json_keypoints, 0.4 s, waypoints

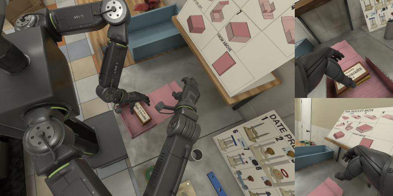R 492 -164 1125, 5 63 -78, 84 39 37, 44, tips 13 11 105, 18 68 106, 4 67 105, -10 68 102, -23 70 92. L 345 -113 922, 9 -34 -94, -99 -15 -4, 78, tips 13 6 104, 18 -84 106, 3 -85 105, -11 -85 102, -23 -84 88. Base. Camera 295 -374 1641, 13 38 -92, 93 -37 -2
{"right": {"points": [486.1, -239.6, 1218.7, 465.5, -177.1, 1113.4, 519.4, -151.8, 1137.4], "thumb": [12.7, 10.8, 104.9], "index": [18.1, 67.7, 105.6], "middle": [3.5, 67.5, 105.4], "ring": [-10.2, 67.9, 101.9], "little": [-23.5, 69.8, 92.0]}, "left": {"points": [334.2, -72.8, 1034.7, 296.2, -120.5, 920.3, 393.0, -106.0, 924.0], "thumb": [12.7, 5.9, 104.4], "index": [17.7, -84.2, 105.5], "middle": [3.4, -85.1, 105.4], "ring": [-10.7, -85.2, 102.4], "little": [-23.4, -84.3, 87.8]}, "base": [0.0, 0.0, 0.000]}

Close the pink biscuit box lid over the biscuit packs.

{"right": {"points": [487.1, -238.7, 1218.3, 466.6, -176.2, 1112.9, 520.3, -151.0, 1136.8], "thumb": [12.8, 10.7, 104.9], "index": [18.1, 67.9, 105.6], "ring": [-10.1, 68.1, 101.9], "little": [-23.5, 69.9, 92.0]}, "left": {"points": [334.0, -73.2, 1034.5, 295.4, -120.8, 920.2, 393.1, -106.2, 923.8], "thumb": [12.7, 6.8, 104.6], "index": [17.4, -84.7, 105.5], "middle": [3.4, -84.9, 105.5], "ring": [-10.6, -85.6, 102.3], "little": [-23.3, -83.9, 87.8]}, "base": [-2.2, -2.2, -0.001]}
